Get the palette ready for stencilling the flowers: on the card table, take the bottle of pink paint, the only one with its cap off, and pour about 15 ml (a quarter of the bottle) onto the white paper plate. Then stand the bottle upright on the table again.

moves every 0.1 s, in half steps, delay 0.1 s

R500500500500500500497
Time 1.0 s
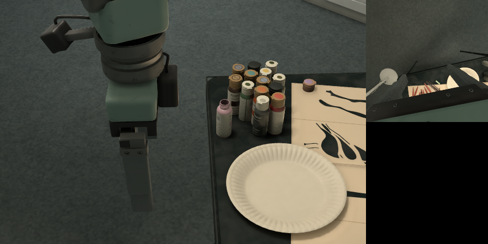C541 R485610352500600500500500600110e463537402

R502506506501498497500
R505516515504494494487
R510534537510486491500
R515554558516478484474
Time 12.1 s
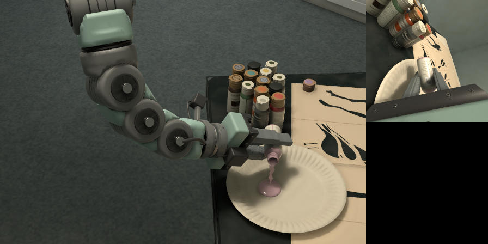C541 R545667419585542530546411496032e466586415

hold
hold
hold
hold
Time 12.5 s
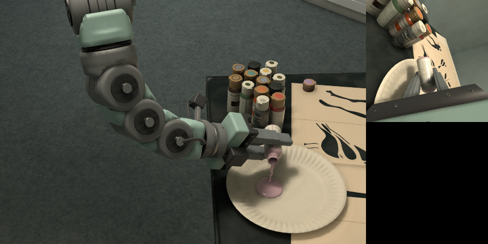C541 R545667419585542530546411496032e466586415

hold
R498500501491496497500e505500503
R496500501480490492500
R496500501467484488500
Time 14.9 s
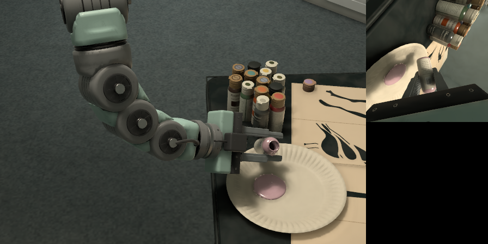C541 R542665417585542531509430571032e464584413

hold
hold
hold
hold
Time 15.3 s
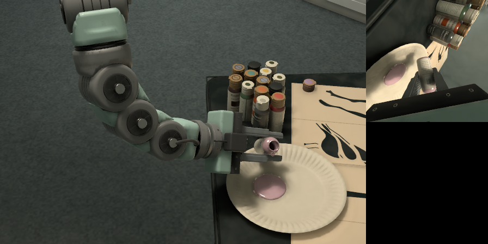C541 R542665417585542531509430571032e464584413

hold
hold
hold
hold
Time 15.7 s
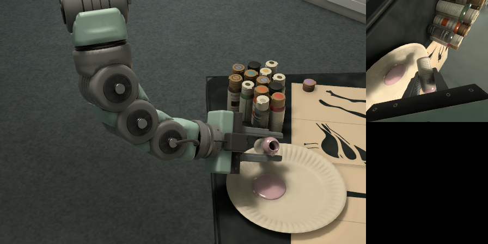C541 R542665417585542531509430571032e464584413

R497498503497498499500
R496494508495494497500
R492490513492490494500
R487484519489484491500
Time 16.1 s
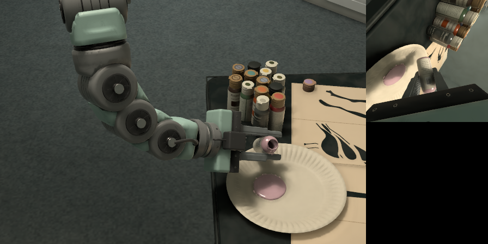C541 R541665418585542532506432573032e464583412

R478482528484478488500
R472482536479472486500
R461484548475466483500
R454488559472460480500e491498499
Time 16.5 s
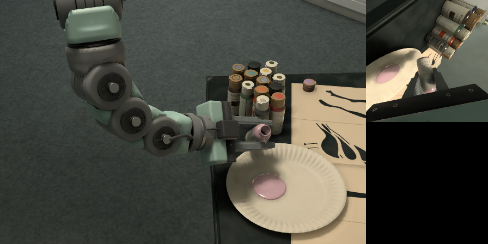C541 R536661425583539540488443581032e462580409

R453494563470458478500e496504501
R458504564470456478500e498508507
R460512557470460478500e499514509
R468514550472464480500
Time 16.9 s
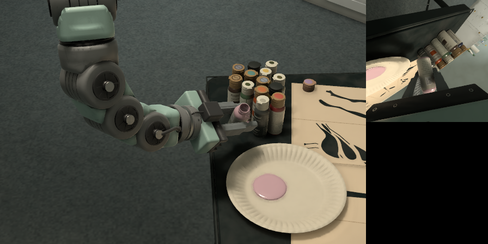C541 R527661437574538555456466583032e461581410

R479516538475466483500
R486516528479470486500
R490516520479474488500
R492518520481478487500
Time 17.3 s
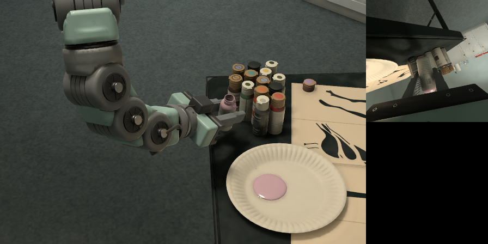C541 R523664445565539565434487574032e463583412

R494522519484480490500
R496526520487484492500
R502526514
R502528512497498499500
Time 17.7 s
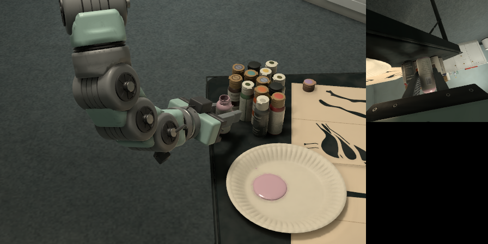C541 R521669448559542569424499565032e463589417

R501524508
R502514506e479546547
Re481532533
hold
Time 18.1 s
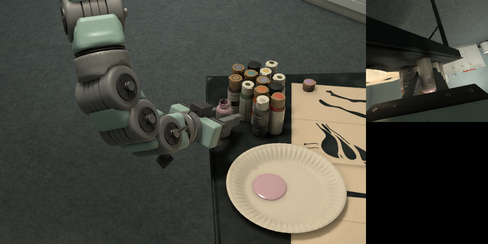C541 R521673450558542570423499564032e460597426

hold
R498502501500500500500
Re499500498
R499500498
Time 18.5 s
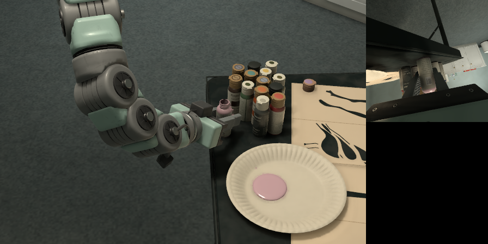C541 R522673450559542569424500565032e459597426

hold
hold
hold
hold
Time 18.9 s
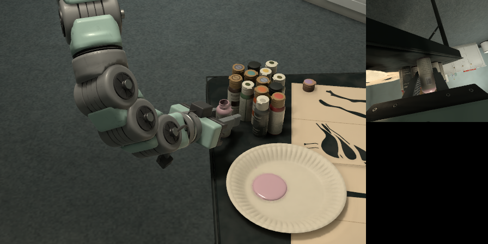C541 R521673450558542569424500565032e459597425

hold
hold
hold
R500500500500500500522
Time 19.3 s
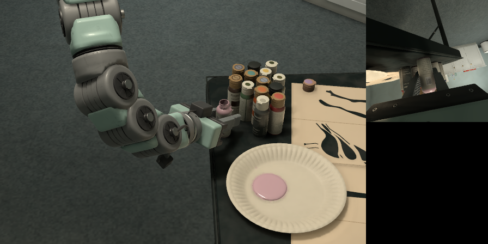C541 R521673450558542569424500565032e459597425

hold
hold
hold
hold
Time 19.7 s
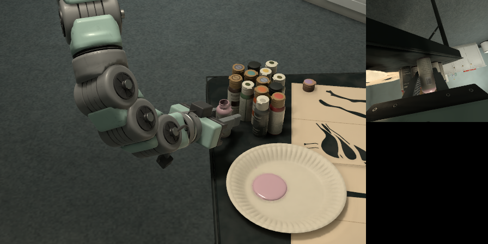C541 R521673450558542569424500565038e459597425

hold
hold
hold
hold
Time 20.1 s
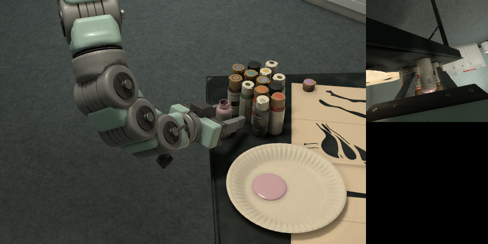C541 R521673450558542569424500565054e459597425

R496496495
R491492486
R481486475e499470458
R471476463e501450437
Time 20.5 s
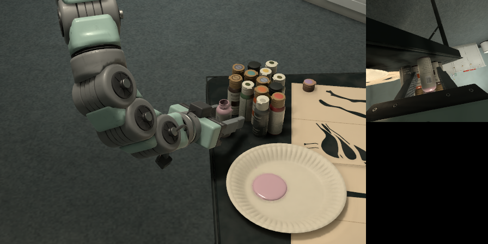C541 R520672449558542569424500565054e459595423

R464462453e494438428
R457450453e489434432
R459438450e489428434
R462436455e494432447
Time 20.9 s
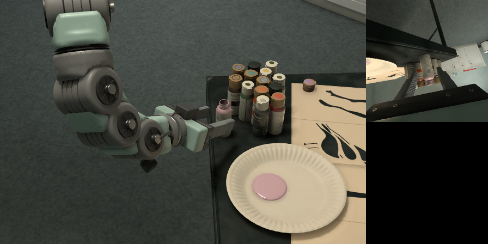C541 R512664439559543568424500566054e457580408

R471442467e497442459
R480450477e496452470
R487466487e498470480
R493478492e499484490
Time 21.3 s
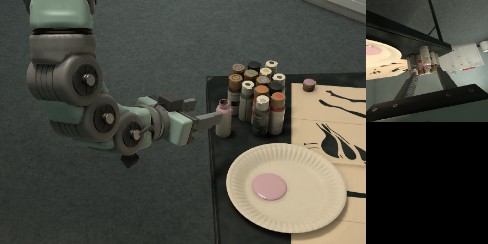C541 R507653432559543568424500565054e456569400

R497490503
hold
hold
hold
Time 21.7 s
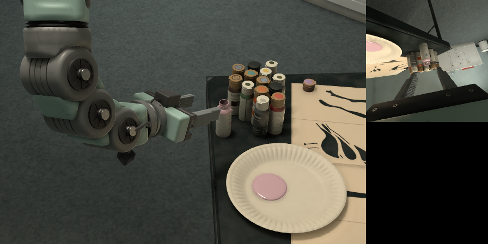C541 R506651432559542569424500565054e456568400

hold
hold
hold
hold
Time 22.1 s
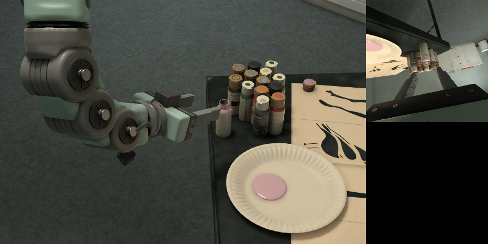C541 R506651432558542569424500565054e456568400

hold
hold
hold
hold
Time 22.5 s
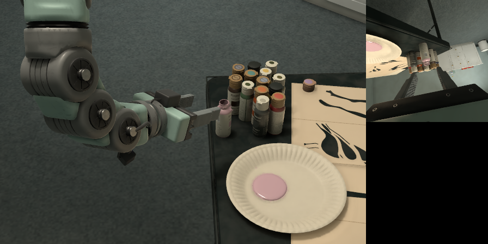C541 R506651432559542569424500565054e456568400

hold
hold
hold
hold
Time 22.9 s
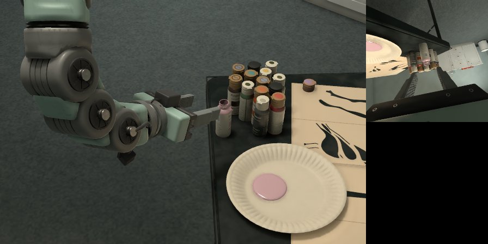C541 R506651432559542569424500565054e456568400

done
